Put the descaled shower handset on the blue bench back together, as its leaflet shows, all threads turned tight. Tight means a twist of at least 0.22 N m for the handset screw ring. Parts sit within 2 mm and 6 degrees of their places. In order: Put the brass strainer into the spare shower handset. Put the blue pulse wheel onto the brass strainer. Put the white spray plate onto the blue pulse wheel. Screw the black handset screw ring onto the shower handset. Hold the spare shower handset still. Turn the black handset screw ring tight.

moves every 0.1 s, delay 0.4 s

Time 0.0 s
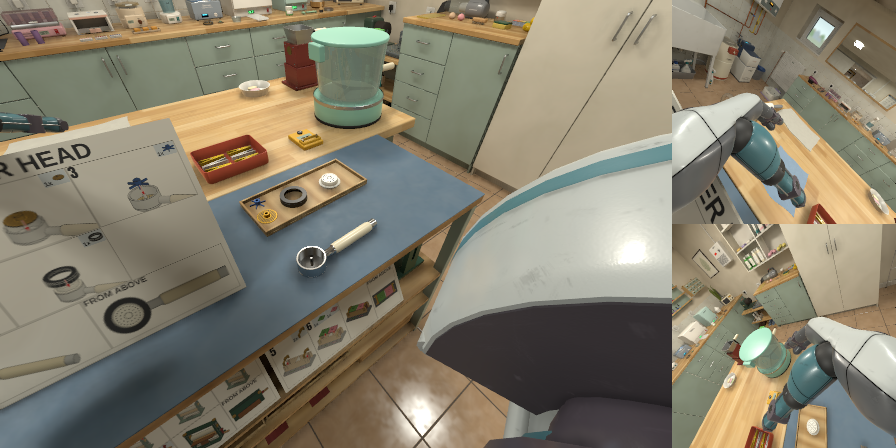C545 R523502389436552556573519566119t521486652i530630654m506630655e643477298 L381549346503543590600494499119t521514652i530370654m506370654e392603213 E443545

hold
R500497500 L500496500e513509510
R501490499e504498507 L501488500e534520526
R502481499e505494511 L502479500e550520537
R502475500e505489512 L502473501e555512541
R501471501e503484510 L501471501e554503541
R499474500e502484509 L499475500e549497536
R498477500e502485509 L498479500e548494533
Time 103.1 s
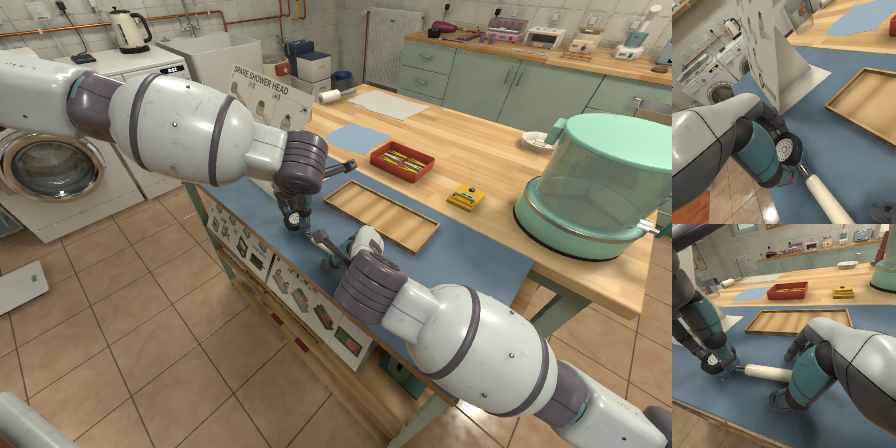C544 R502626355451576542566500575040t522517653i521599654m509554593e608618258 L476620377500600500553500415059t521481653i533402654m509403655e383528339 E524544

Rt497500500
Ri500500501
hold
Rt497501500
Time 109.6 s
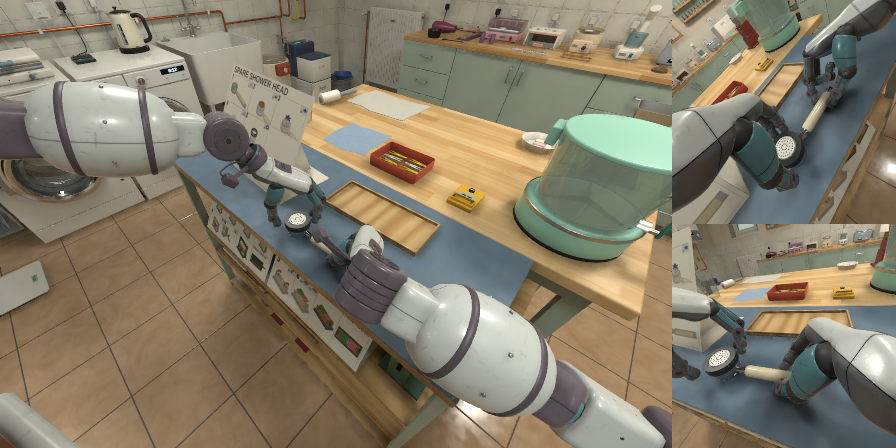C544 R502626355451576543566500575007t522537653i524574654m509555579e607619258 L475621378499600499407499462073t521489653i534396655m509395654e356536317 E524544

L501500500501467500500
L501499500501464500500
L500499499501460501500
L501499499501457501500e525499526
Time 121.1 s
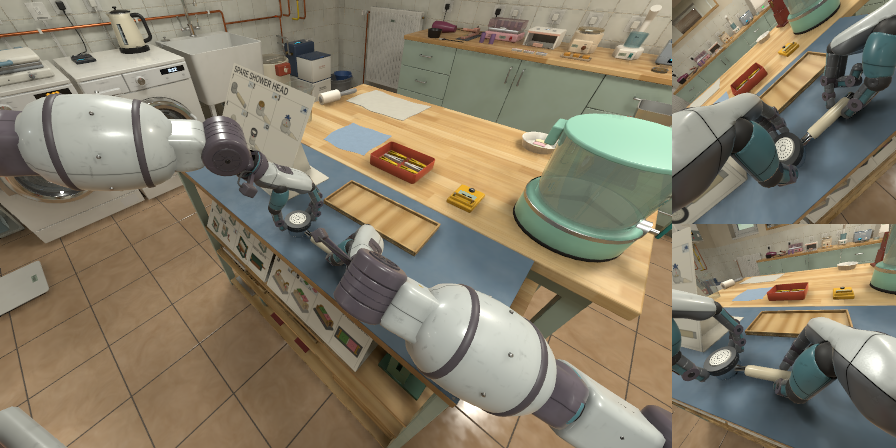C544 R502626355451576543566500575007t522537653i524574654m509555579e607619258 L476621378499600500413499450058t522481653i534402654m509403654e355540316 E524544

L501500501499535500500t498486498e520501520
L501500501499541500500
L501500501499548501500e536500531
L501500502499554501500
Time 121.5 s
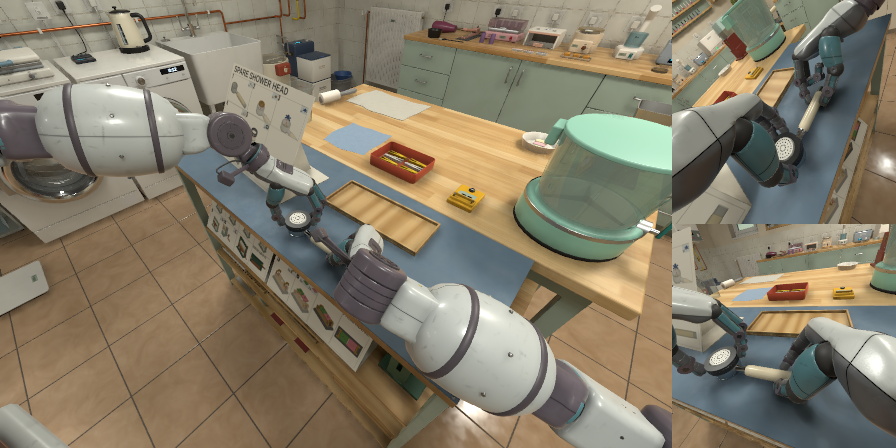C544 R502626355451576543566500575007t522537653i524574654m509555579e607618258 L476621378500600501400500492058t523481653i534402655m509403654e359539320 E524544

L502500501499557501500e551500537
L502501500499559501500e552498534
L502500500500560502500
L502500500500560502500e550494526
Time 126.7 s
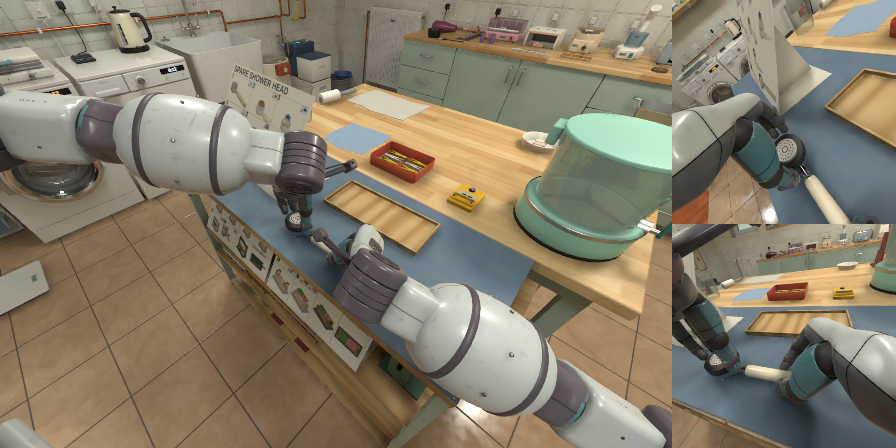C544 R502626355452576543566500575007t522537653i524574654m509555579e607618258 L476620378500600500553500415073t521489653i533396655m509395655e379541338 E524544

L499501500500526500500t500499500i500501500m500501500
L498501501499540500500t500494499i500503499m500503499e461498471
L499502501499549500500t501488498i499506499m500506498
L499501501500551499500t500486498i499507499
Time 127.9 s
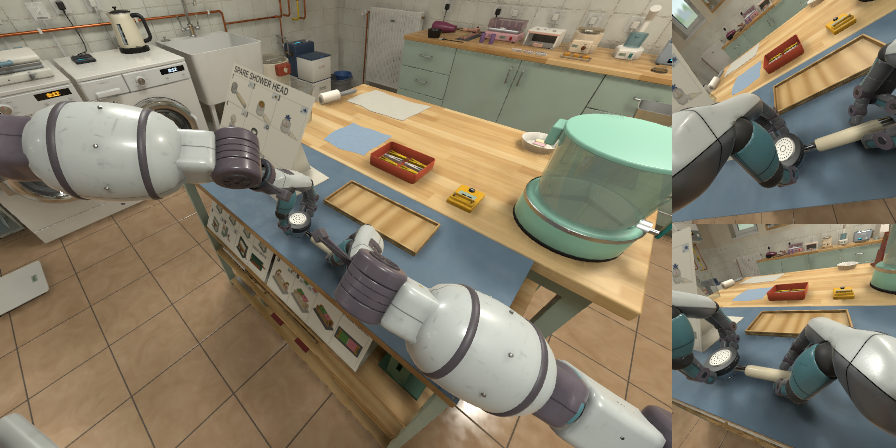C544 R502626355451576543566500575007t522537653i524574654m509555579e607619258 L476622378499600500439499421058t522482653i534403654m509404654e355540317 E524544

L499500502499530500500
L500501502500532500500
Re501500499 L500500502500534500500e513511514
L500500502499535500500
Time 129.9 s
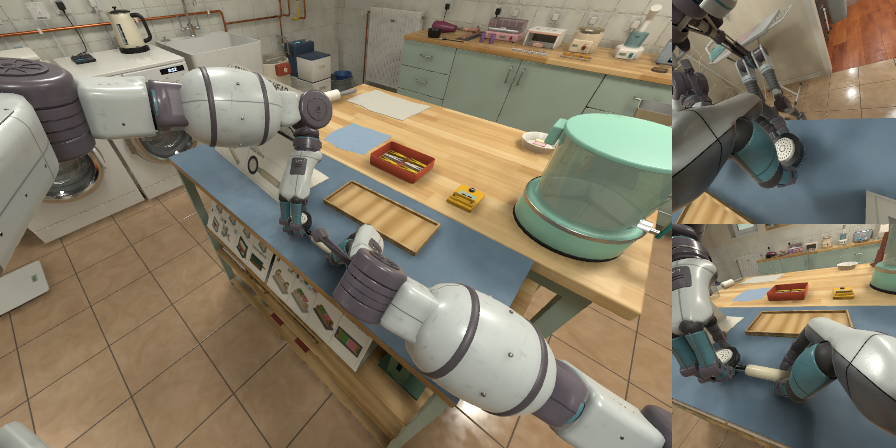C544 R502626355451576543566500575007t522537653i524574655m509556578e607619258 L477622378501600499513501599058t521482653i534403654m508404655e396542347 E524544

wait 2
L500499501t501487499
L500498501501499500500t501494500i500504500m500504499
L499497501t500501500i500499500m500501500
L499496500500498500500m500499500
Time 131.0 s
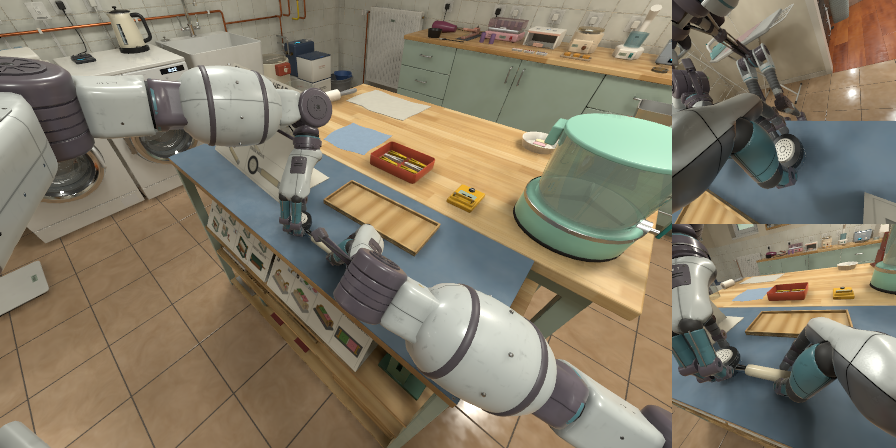C544 R502626355451576543566500575007t522537653i524574655m509556578e607619258 L477621379500600500511500599062t520484653i534402654m508402655e396541347 E524544

L498500500500443499500t501504500i500496500
L498500499500443498500t501501500i500499500m501498499e450500467
L498499500501444498500
L498499500501445498500
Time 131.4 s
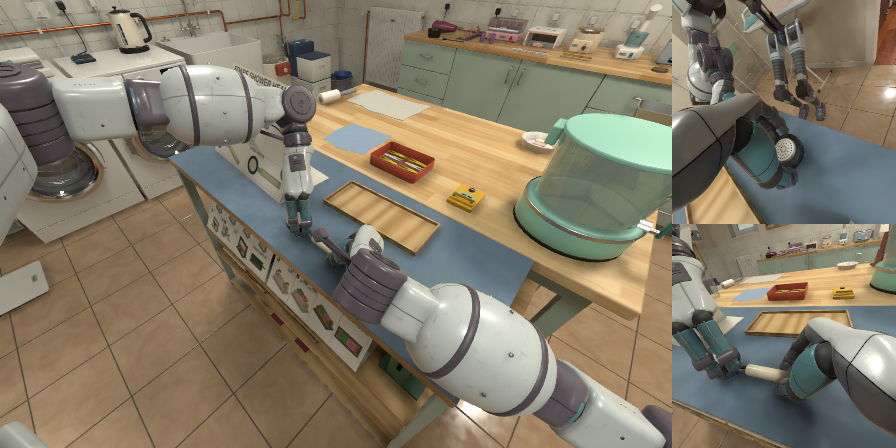C544 R502626355451576543566500575007t522537653i524574655m509556578e607618258 L477620379499600500470499595068t520486653i534398655m508398655e390541344 E524544

L499500499500451498500e463497468
L500499499501459497500
L500500499501463498500
L499501498501465499500
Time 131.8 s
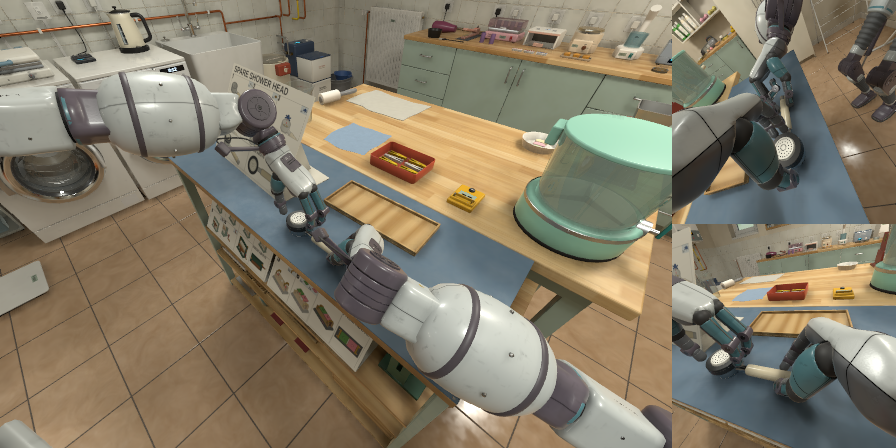C544 R502626355451576543566500575007t522538653i524574655m509556578e607619258 L476621379498600500411498545073t521489653i534396655m509395654e371541332 E524544

L499501498501467499500
L500500499501469499500
L500500499501469499500
L500500499501469499500
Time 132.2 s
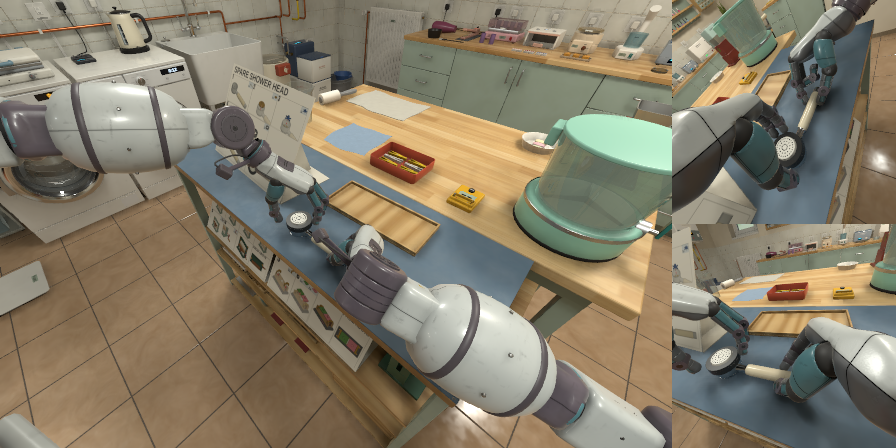C544 R502626355451576543566500575007t522538653i524574655m509556578e607619258 L476621379499600499402499482073t521489653i534396655m509395654e358540320 E524544

L500500498501468500500e498509497
L500500499501467500500e500513500
L501501499501465500500
L501499500501462500500
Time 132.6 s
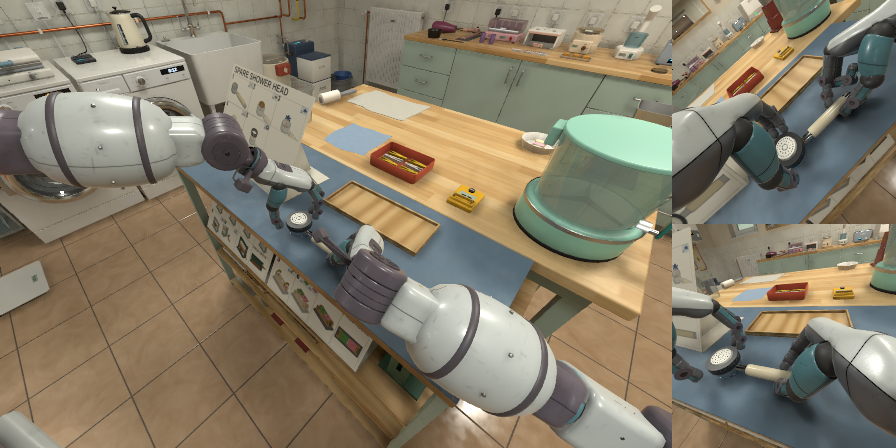C544 R502626355451576543566500575007t522538653i524574655m509556578e607619258 L476621379500600499416499446073t521489653i534396655m509395654e355541316 E524544

L501499499501458501500
L501500499501453501500
R500501500 L502501499501449501500
L501501499501452501500
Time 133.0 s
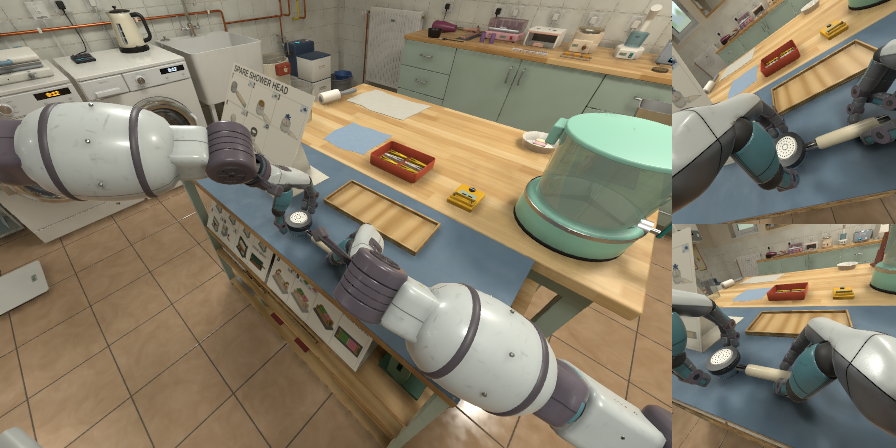C544 R502625355452576543566500575007t522538653i524574655m509556578e607618258 L476620378501600499449499414073t521489653i534396655m509395654e355544316 E524544

L501500499500459502500e539502532
L501500500500473502500
L501499500500487502500
hold
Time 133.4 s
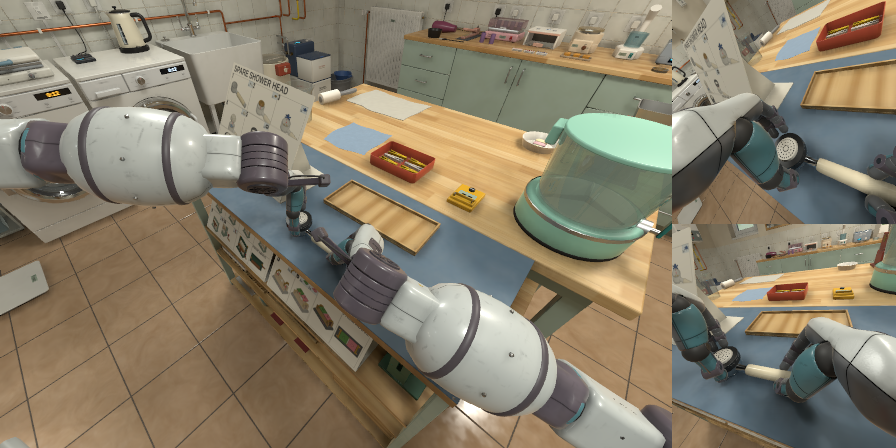C544 R502626355452576543566500575007t522538653i524574655m509556578e607618258 L476620378502600500514499401073t521489653i534396655m509395654e364547326 E524544

hold
L500502501500501501500t500498500i500501500
L501503501500502501500t500495500i500504500m500504500
L501504501500503501500t500491500i500508500m500507500
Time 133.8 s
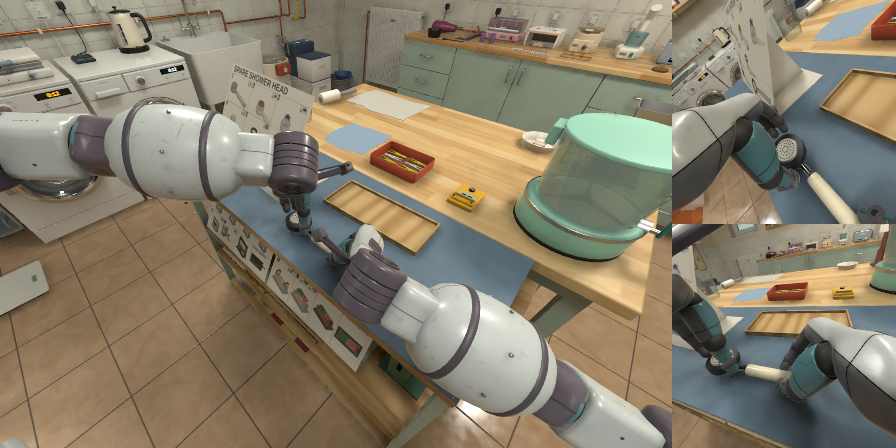C544 R502626355451576543566500575007t522538653i524574655m509556578e607619258 L476620378501600500545500410073t521489653i534396655m509395654e375548335 E524544

L501504501500504500500t500489500i500510500m500510500
L500503501500513500500t500501500i500505500m500510500
L499502501500525500500i500499500m500505500e477494483
L499501501500539500500t501496500i500502500m499500500
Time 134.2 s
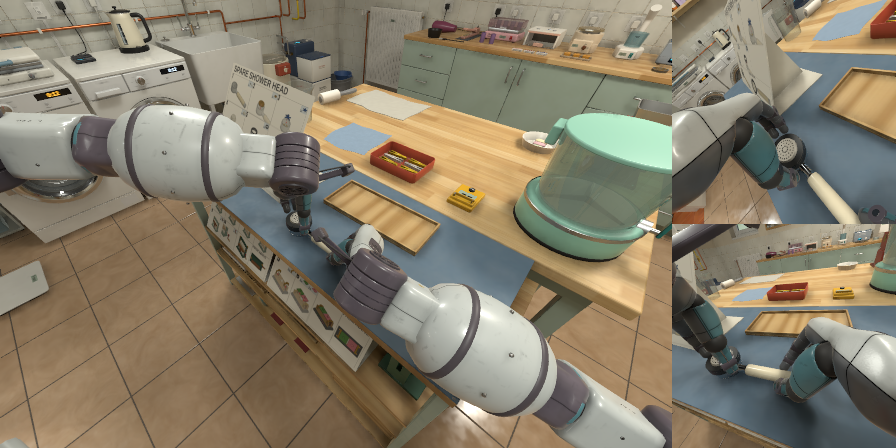C544 R502626355451576543566500575007t522538653i524574655m509556578e607619258 L476621378500600500542500409065t521485653i534400655m509398654e376548335 E524544

L499500500500548499500t501486499i499505499m500501499
L499500500500550498500t501478498i499510499m500505499
L499500501500547498500t501479497m500508498e470493470
L499500502500542498500t500479497i499513498m500509498
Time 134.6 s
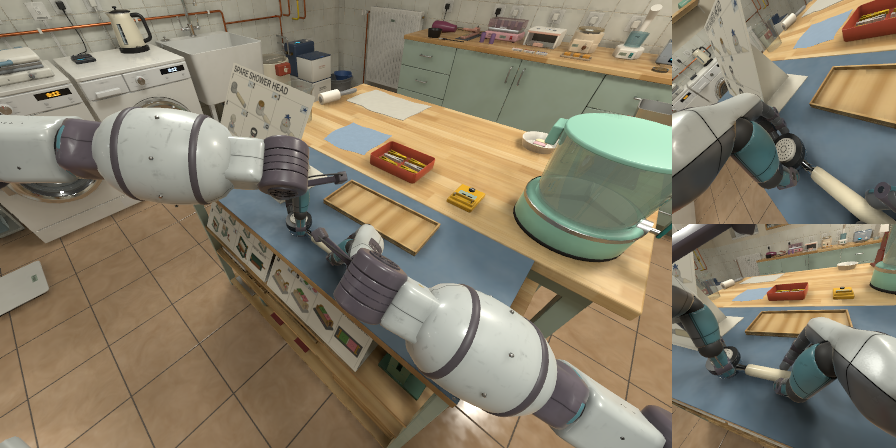C544 R502626355451576543566500575007t522538653i524574655m509556578e607618258 L476622379499600500512500401062t521485653i534402655m509405654e368546329 E524544

L500500501500538498500t500480497
L499500501499535498500m500509498e491495490
L499500501499533499500
L500500502500532499500
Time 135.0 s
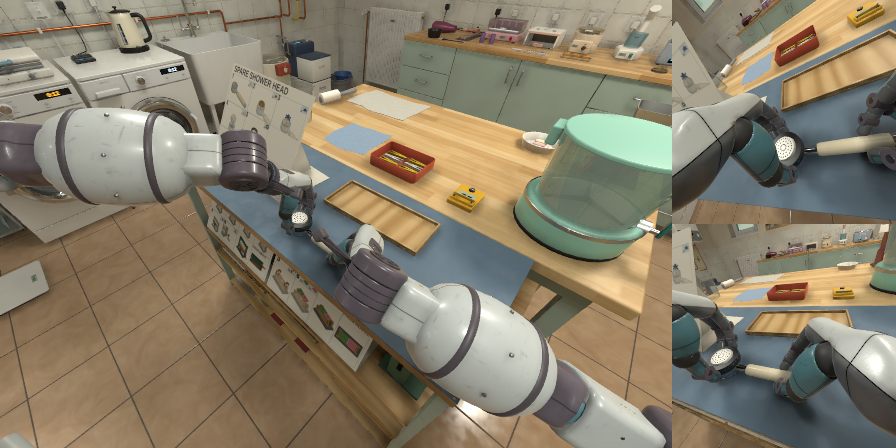C544 R502626355451576543566500575007t522538653i524574655m509556578e607619258 L476622379498600500449499414058t522481653i534402655m509404654e356544318 E524544

L500500502500531499500
L500499502499531499500
L500499502499532499500e510499511
L500500502499534499500e515496516
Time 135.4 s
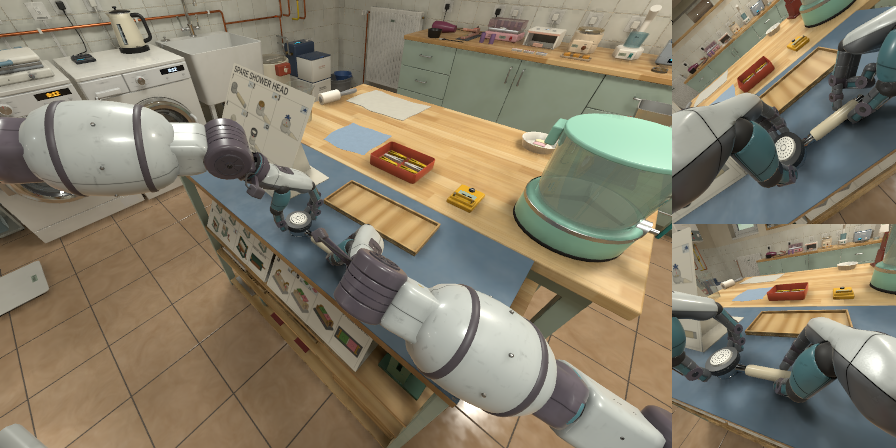C544 R502626355451576543566500575007t522538653i524574655m509556578e607619258 L476622379499600500418499442058t521481653i534403654m509404654e354543316 E524544

L500499502500535500500
L500499502500538500500
L500500502499544500500e528503526
L501500502499549500500
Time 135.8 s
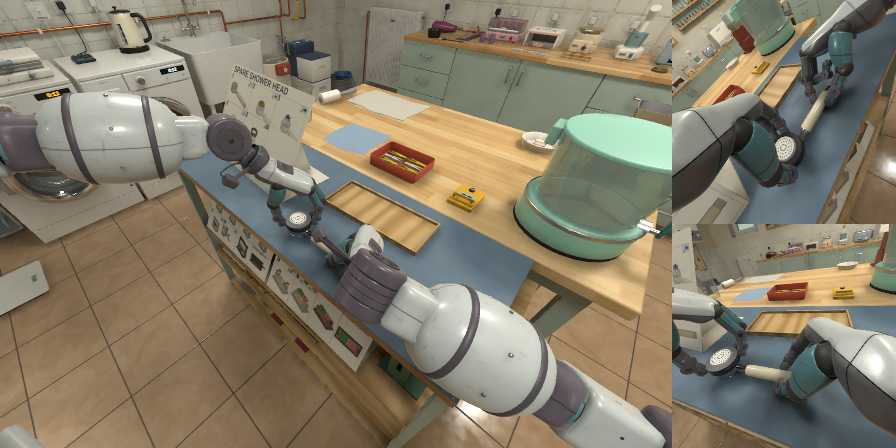C544 R502626355451576543566500575007t522538653i524574655m509556578e607619258 L476622379500600500401500489058t521481653i534403654m509404654e358543320 E524544

L502499502499552501500
L501499501500554501500e548502535
L501499501500555501500
L501499501500554501500e549497530
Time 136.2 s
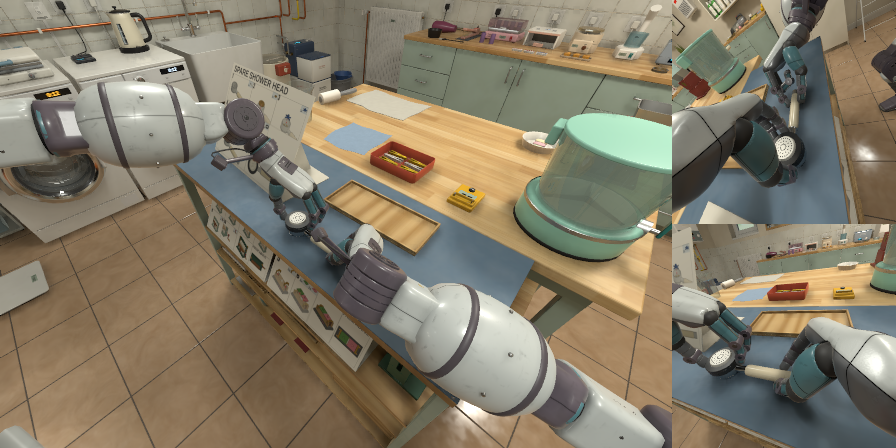C544 R502626355451576543566500575007t522538653i524574655m509556578e607619258 L477622379501600500408500539058t522481653i534402654m509404654e365543327 E524544

L501499501500552502500
L500499501500548502500e539495520
L500499500500542502500
L500499500500536502500
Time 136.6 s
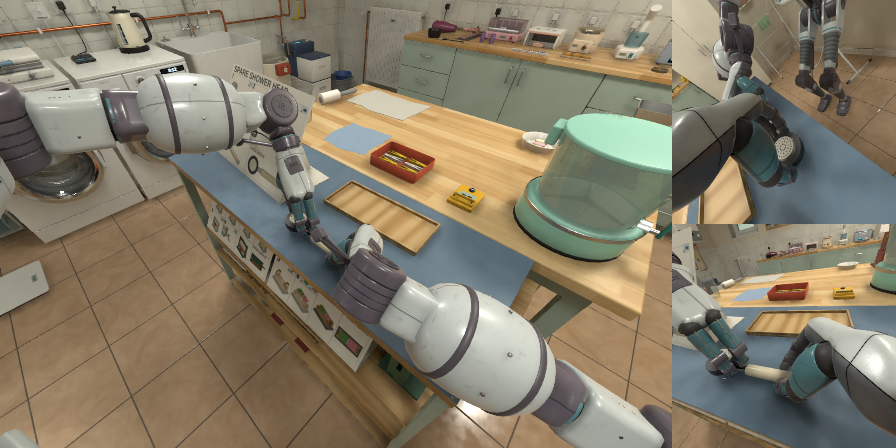C544 R502626355451576543566500575007t522537653i524574655m509556578e607619258 L477622379502600501459500591058t521481653i534402654m509404654e382545339 E524544

L500499500501529502500
L500499501501520502500e512495505
hold
hold
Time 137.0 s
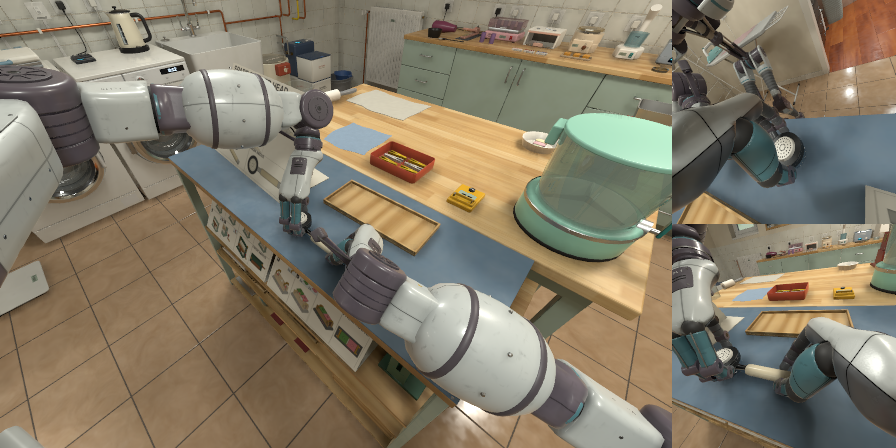C544 R502626355451576543566500575008t522537653i524574655m509556578e607619258 L477622379502600500522500598058t520481653i534402654m509404654e396544347 E524544

Rt498514496 Lt504481497m500510498
L499499500500500500500
L499499500
hold
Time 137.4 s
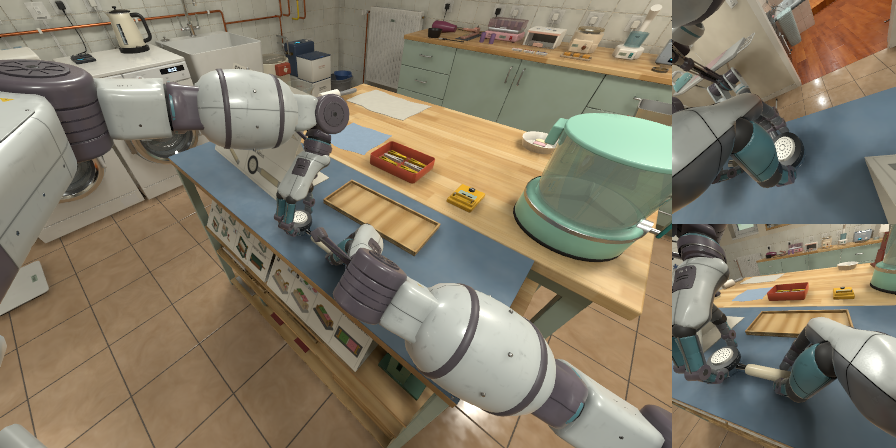C544 R502626355451576543566500575008t523537654i524574655m509556578e607619258 L477622379500600500544500590058t519481653i534402654m509404654e401543349 E524544

L499499501500507500500
L499499500500521500500e508494503
L499499500500526501500e511487504
L500499500501517501500
hold
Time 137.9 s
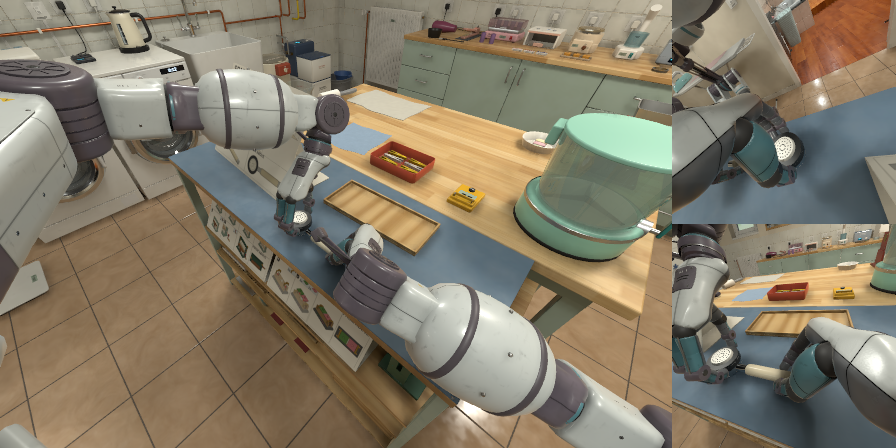C544 R502626355451576543566500575008t522537653i524574655m509556578e607619258 L477622379500600500544500590058t520481653i534402654m509404654e401543349 E524544

L498499501
L498499501500500500500
hold
hold
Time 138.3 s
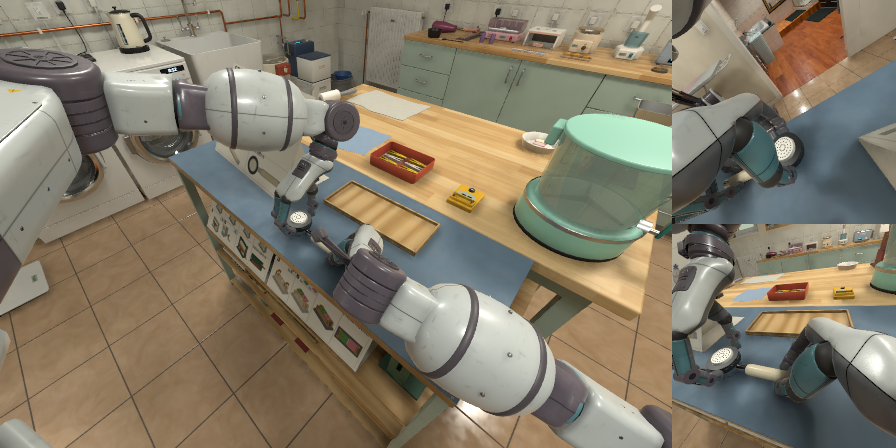C544 R502626355451576543566500575008t522537653i524574655m509556578e607619258 L477622379500600500567500574058t520482653i534403654m509404654e404540350 E524544

L499499501500515500500e504485501
L499499501500528500500e508479502
L499498500501523501500t504479497i498512499
L499499500501510501500
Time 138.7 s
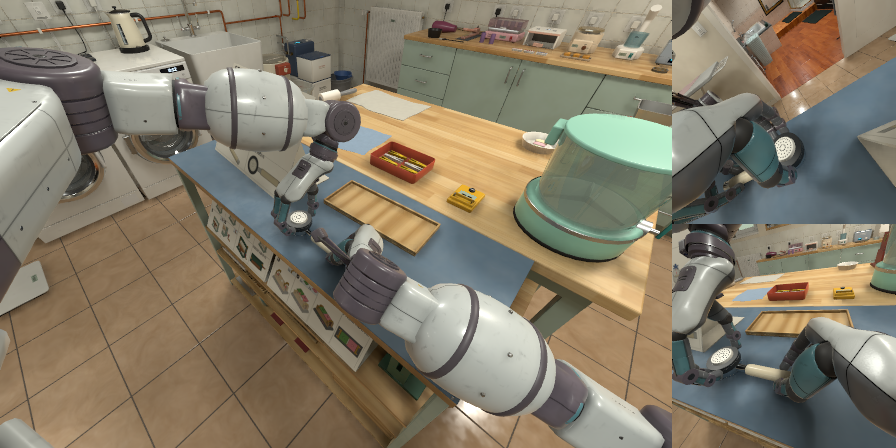C544 R502626355451576543566500575008t522537653i524574655m509556578e607619258 L477622379500600500568500574058t520482653i534403654m509404654e404540350 E524544

hold
L499499501500500500500
Lt503484498i499509499m500506499
L500497501500499500500t501495500i500503500m500502500
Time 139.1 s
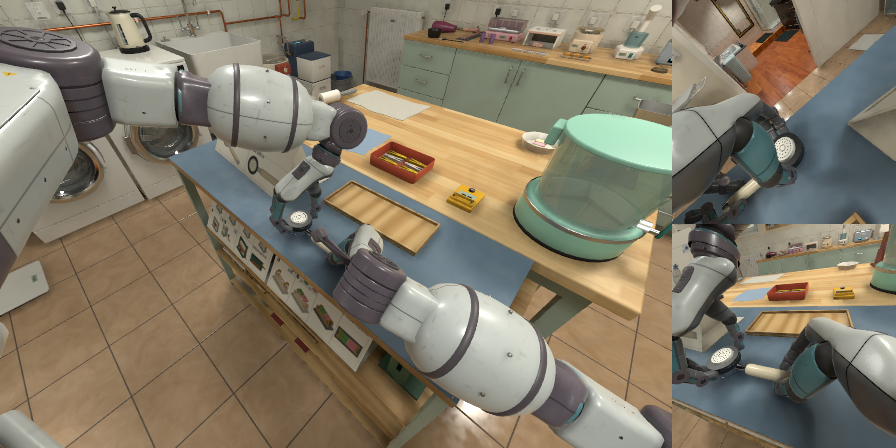C544 R502626356451576543566500575008t522537653i524574655m509556578e607619258 L477622379500600500584500554058t520482653i534403654m509405654e406535351 E524544

L499496501500498500500t500501500i500499500m500499500
Rt497514496 L499495501500497500500
L499495501501495500500i500499500m500499500
L500496501501486500500t501500500i500499500
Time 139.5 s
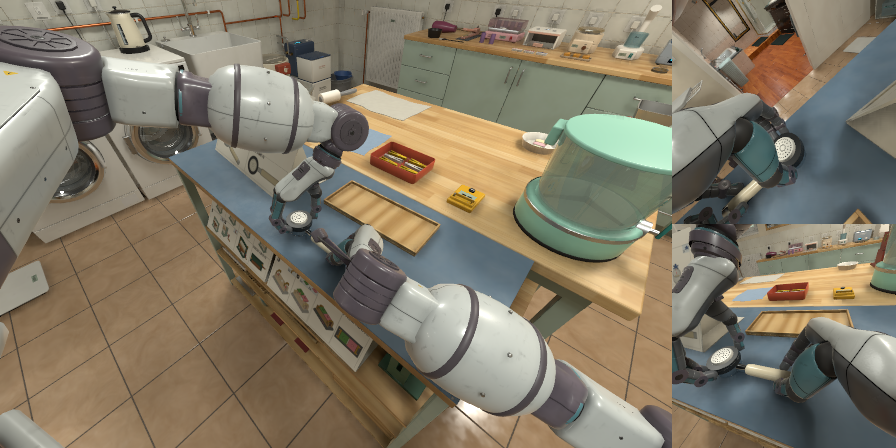C544 R502626355451576543566500575008t522537653i524574655m509556578e607619258 L477622379500600500585500552058t521482653i533403655m508404654e406535351 E524544

L501498500500475500500t501502500i500497500m500498500
L501500501499463499500t501506500i500494500m500493500e493506498
L500502501499455499500t500505500m501492499
L499501502500451499500t500503500m501495500e479505492
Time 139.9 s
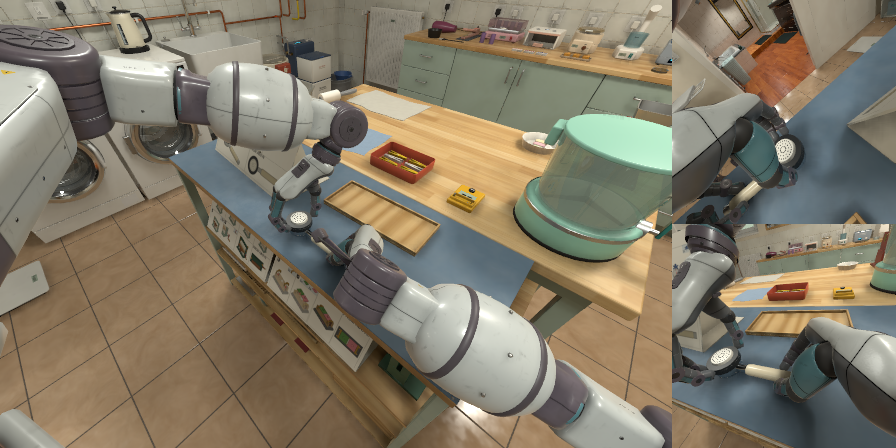C544 R502626355451576543566500575007t522538653i524574655m509556578e607619258 L477621379500600500582500557062t520484653i533401655m508402655e406535350 E524544

L499500501500451499500m500499500
L499499500500455499500
L499501500499462499500m500501500e475504489
L500500500499477499500t501499500
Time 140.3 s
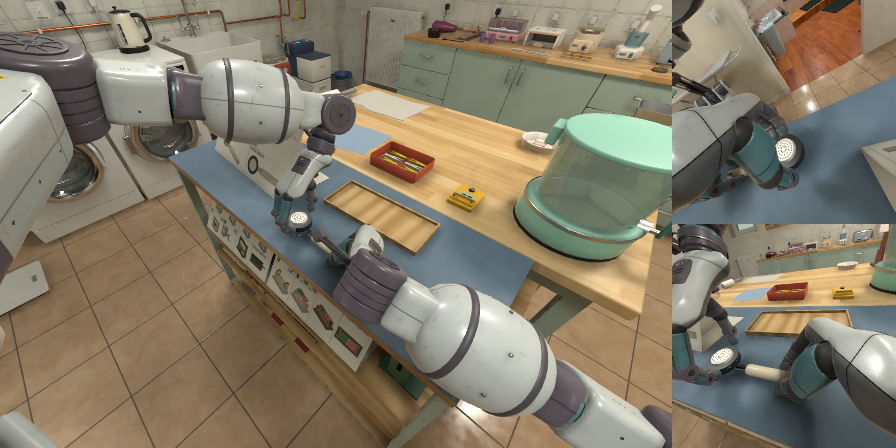C544 R502626355451576543566500575007t522537653i524574655m509556578e607619258 L477620379500600500549500587072t521488653i533396655m509396654e403536349 E524544

hold
L501500500
hold
hold
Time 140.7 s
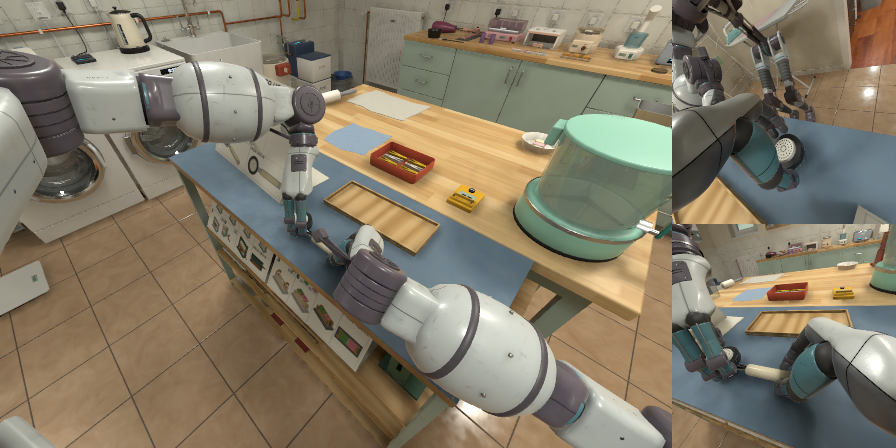C544 R502626355451576543566500575007t522538653i524574655m509556578e607619258 L477620379499600500490499599074t521489653i533396655m509395654e393539345 E524544

hold
L501502499500501500500t500496500i501503500m500503500
L501504498t500493500i501506500m500507500
L501505498500502500500t500490500i500509500m500510500
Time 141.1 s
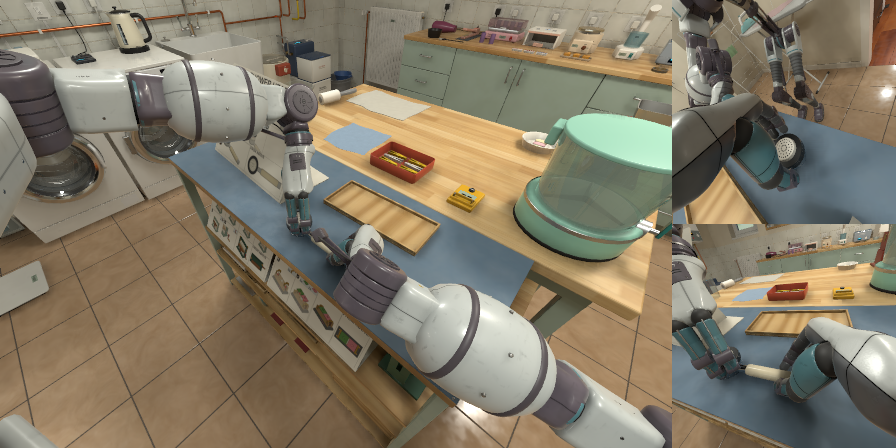C544 R502626355451576543566500575007t522538653i524574655m509556578e607619258 L477620380500600500482500598073t521489653i533396655m509395654e391538345 E524544

L501504499500504500500t500496500i500506500m500506500
L501502499500514500500t500496500i499502500m500501500
L501502500500524500500t500488499i499504499m500503499
L501501500500532500500t501480497i499507499m500506498e522497510
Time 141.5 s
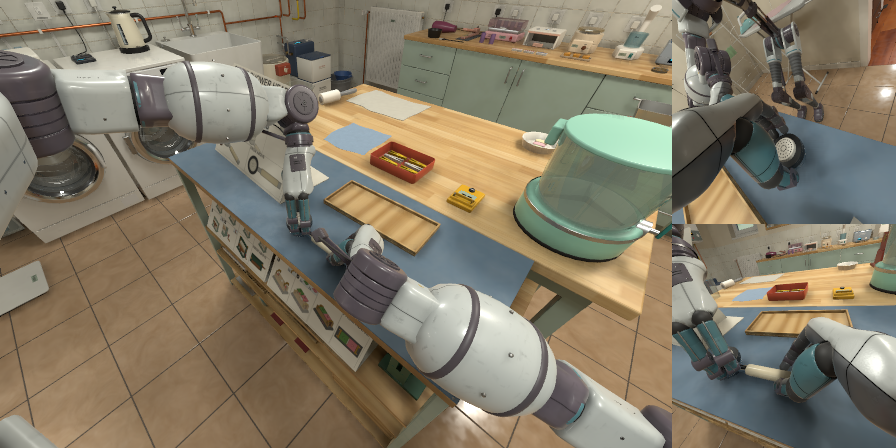C544 R502626355451576543566500575007t522538653i524574655m509556578e607619258 L477621379500600500483500599067t522485653i534398655m509398654e392539345 E524544

L501501499500535500500m500507498
L501501499500536501500t500479497i499511499m500510498e520494508
L501501499500535501500
L501501499500530501500
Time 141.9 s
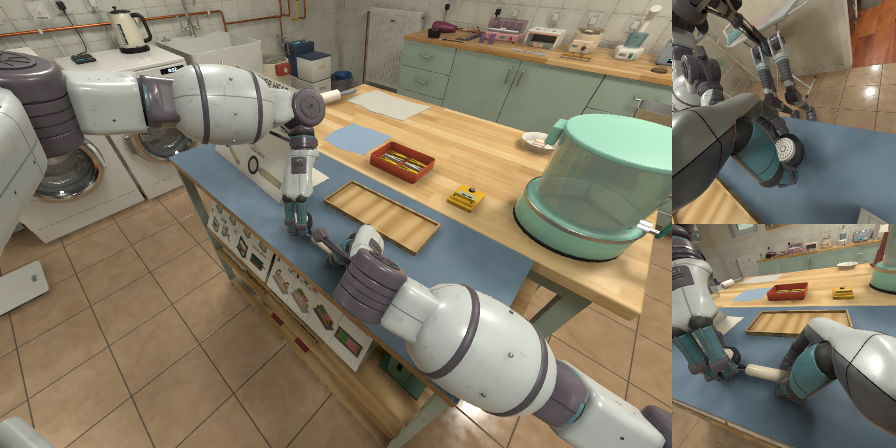C544 R502626355451576543566500575007t522538653i524574655m509556578e607619258 L478622379501600500506500600059t522482653i533402655m509402654e397539347 E524544

L501500499501524501500e509495503
L501500500501514501500
L501500500
L500501500
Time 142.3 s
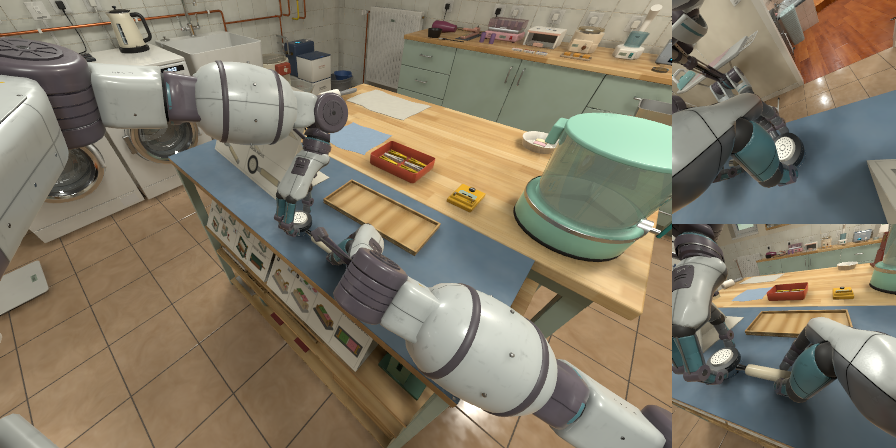C544 R502625355451576543566500575007t521538653i524574655m509556578e607618258 L477621378501600500547500588058t522481653i534402655m509403654e402537349 E524544

hold
L500501500500503500500
L500501500500516500500
L500501499500527500500e504494501
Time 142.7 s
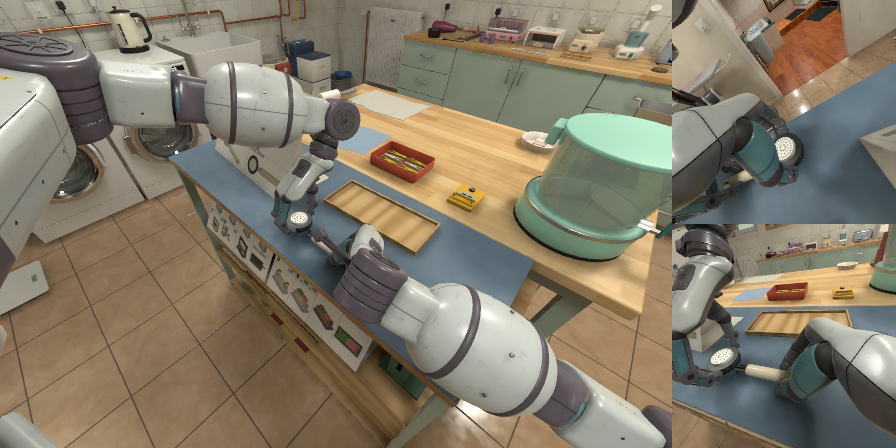C544 R502626355451576543566500575007t521538653i524574655m509556578e607618258 L478621378500600500565500576058t522481653i534402655m509403654e405536350 E524544

L501500499500523500500
hold
hold
hold
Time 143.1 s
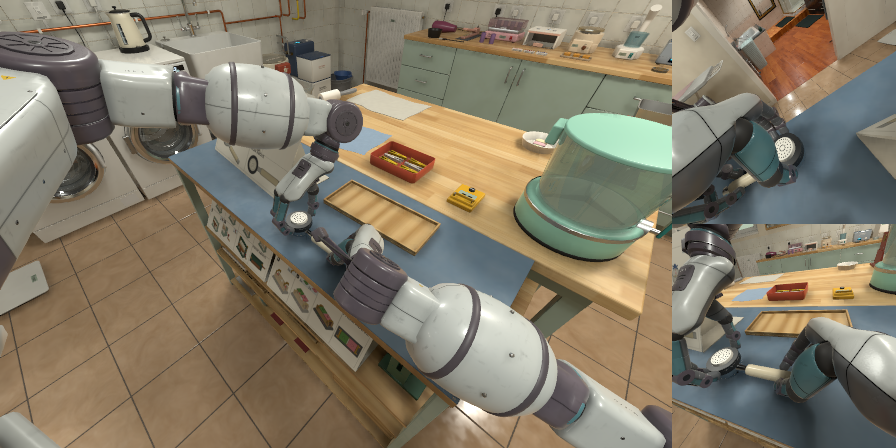C544 R502626355451576543566500575007t521538653i524574655m509556578e607619258 L478622378500600500579500562058t522481653i534402655m509403654e406535350 E524544

L500499500500499500500t499490499i500505499m500505499
L500497500t501500500i500501500m500501500
L500496500500498500500t500501500i500499500m500499500
L501495500500496500500
L501497501500486500500t499500500i500499500m500499500
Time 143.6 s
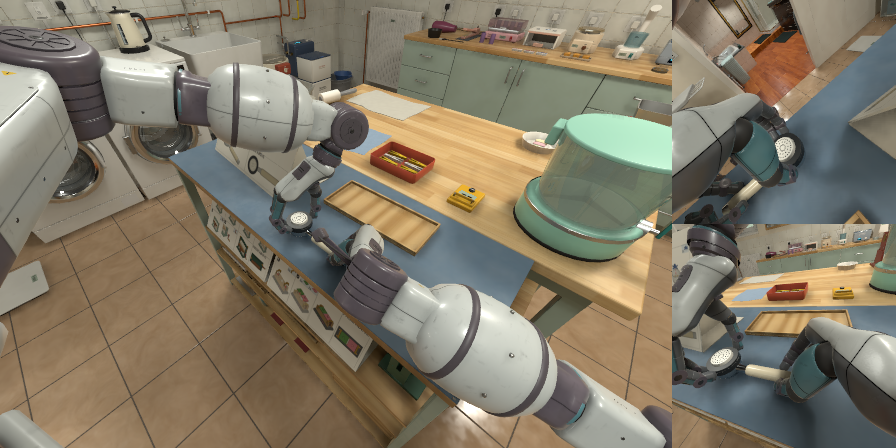C544 R502626355451576543566500575007t521538653i524574655m509556578e607619258 L478622378500600500584500554058t522481653i534402655m509403654e406535351 E524544

L500499501500474500500t500501500i500499500m500499500e496503499
L499501501500460500500t500505500i499495500m500495500
L499501502500450500500t500506500i499494500m500494500e483508494
L499500502499444499500i500496500m500496500e474508490
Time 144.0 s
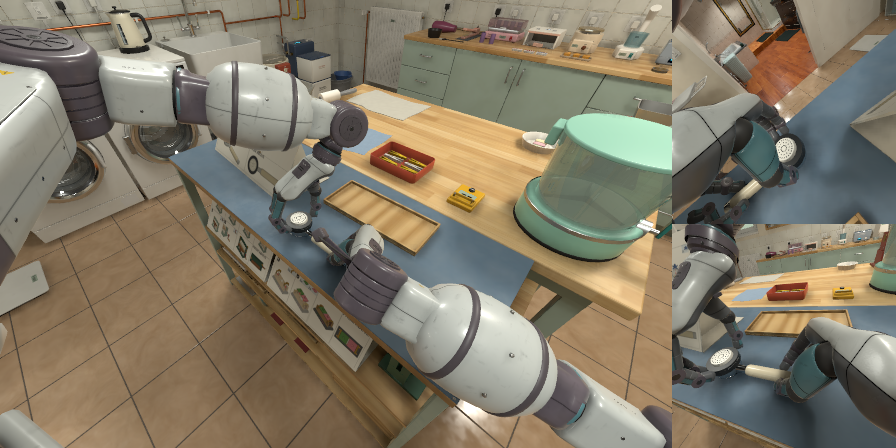C544 R502626355451576543566500575007t521538653i524574655m509556578e607619258 L478620378500600500581500558062t522483653i534400655m509401654e406535350 E524544

L499500501499442499500i501500500e467505486
Rt499513496 L498501501499442499500i500501500
L498500502500442498500i500501500e453504476
L498501501500442498500
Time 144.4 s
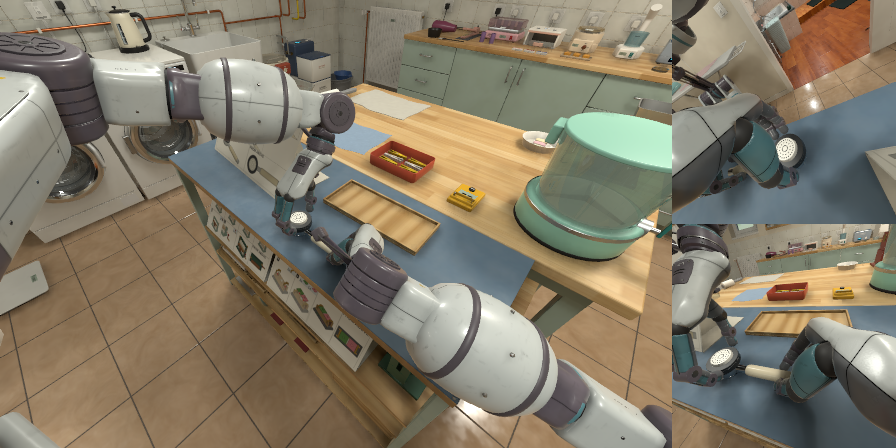C544 R502625355451576543566500575007t521538653i524574655m509556578e607618258 L478620378499600501544500590070t522486653i533396655m509397654e402536349 E524544

L498500500501442498500e449499468
L498500500501443498500
L498499500501444498500
L498500499500451497500e460499467
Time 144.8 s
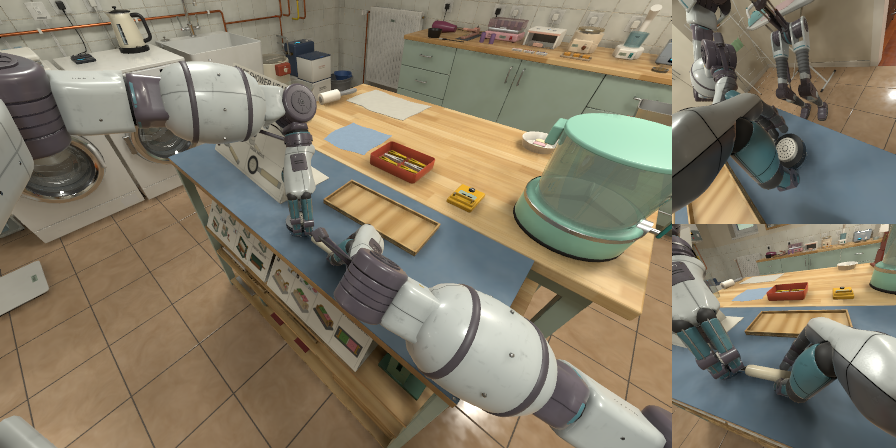C544 R502626355451576543566500575007t521538653i524574655m509556578e607618258 L478620379498600500465499594073t522489653i534395655m509396654e388539343 E524544

L499500499501461497500
L500500500501478498500
hold
L500500500501499499500
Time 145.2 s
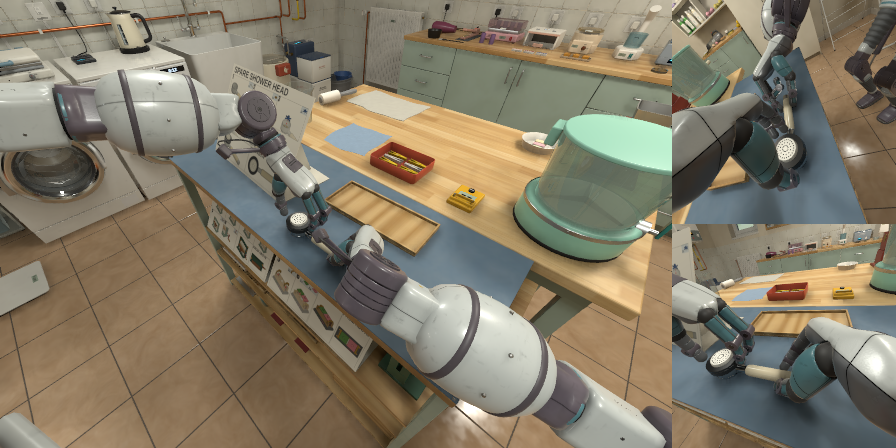C544 R502626355451576543566500575007t521538653i524574655m509556578e607619258 L477621379498600500408498540073t522489653i534395655m509396654e369539330 E524544

hold
hold
L500502500t500498500i500502500m500502500
L500504500500501500500t500494500i500505500m500505500
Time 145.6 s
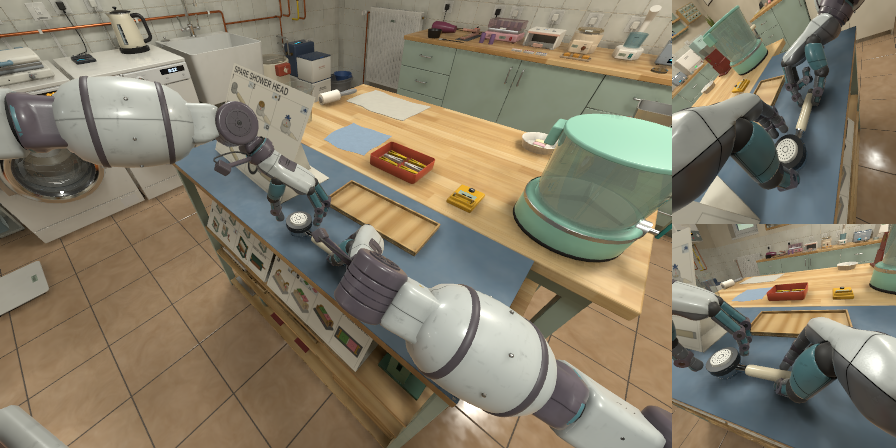C544 R502626355451576543566500575007t521538653i524574655m509556578e607619258 L477620379500600500400500505073t522489653i534395655m509396654e362538324 E524544

L500505500500502500500t500491500i500508500m500508500
Rt500514496 L501504500500504500500t499489500i500510500m500510500
L501503501500514500500t500498500i500501500m500501500
L501502501500525500500t500492499i499502499m500501499
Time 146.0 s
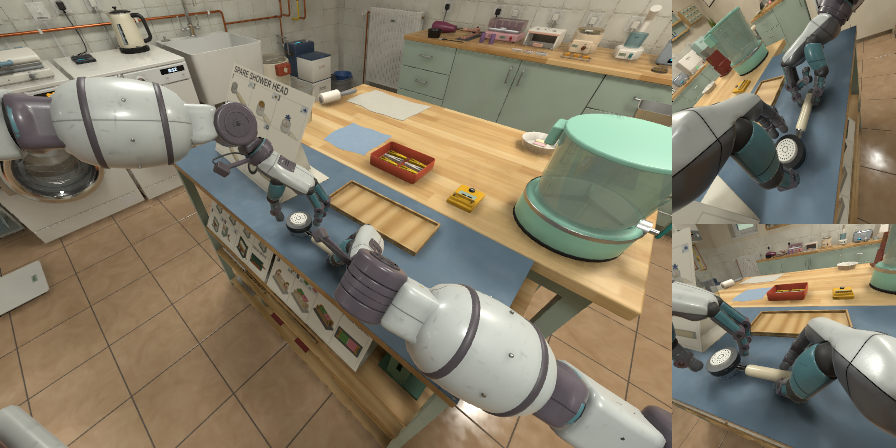C544 R502626355451576543566500575007t521538653i524574655m509556578e607619258 L477621379500600500400500505071t522488653i534396655m509396654e361538323 E524544

L501502501499535500500t501484498i499506499m500504498e525501522
L501502501499540501500t501481497i499508499m500507498
L502501501500542501500t501479497i499511499m500509498
L502501500500542501500t500480497i499512499m500510498e536500526
